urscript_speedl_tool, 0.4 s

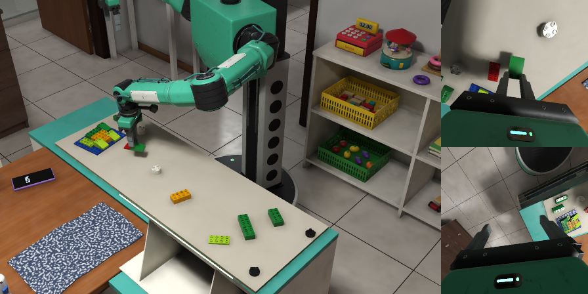R -459 900 2112, 1 100 0, 51 0 -86, 110. L -330 1135 1589, 1 100 0, -23 0 -97, 24. Base. Camera 1224, -1 59 81, 100 1 0

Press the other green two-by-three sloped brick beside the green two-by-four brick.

speedl(in_tool([0.000, -0.001, 0.000, 0.00, 0.00, 0.00]), a=5) # right
rq_move(0) # right
speedl(in_tool([-0.263, -0.052, -0.001, -0.01, 0.02, 0.42]), a=5) # left
rq_move(254) # left
set_base([0.000, 0.000, 0.000])
